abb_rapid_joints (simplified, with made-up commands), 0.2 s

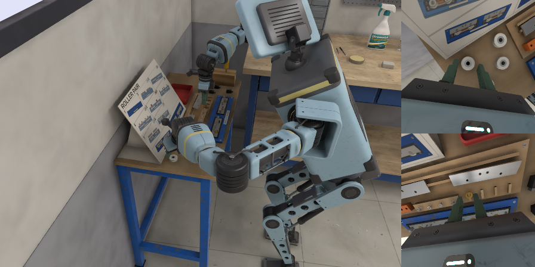R joints 139 40 -114 104 -81 74 -120, 515 -201 50, 1 0 -100, 0 -100 0, 24. L joints 122 54 -97 108 -96 58 10, 561 212 44, 30 -31 -90, -71 -70 1, 44. Torso joints 337. Base. Camera 243 1217 951, 16 -78 -61, -98 -21 1
T_ROB_R: MoveAbsJ [138.9,39.9,-114.4,104.3,-80.5,73.9,-119.8], v10, fine, tool0;
T_ROB_R: g_MoveTo 24.1;
T_ROB_L: MoveAbsJ [122.5,54.3,-97.2,108.0,-95.7,58.4,10.0], v10, fine, tool0;
T_ROB_L: g_MoveTo 43.5;
Set_torso [336.8];
Set_base [0.0,0.0,0.0];

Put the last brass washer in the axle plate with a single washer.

T_ROB_R: MoveAbsJ [138.6,40.0,-114.6,104.2,-80.9,73.7,-119.8], v20, fine, tool0;
T_ROB_L: MoveAbsJ [122.5,54.2,-97.2,107.9,-95.6,58.5,9.9], v10, fine, tool0;
Set_base [0.1,-0.2,0.0];
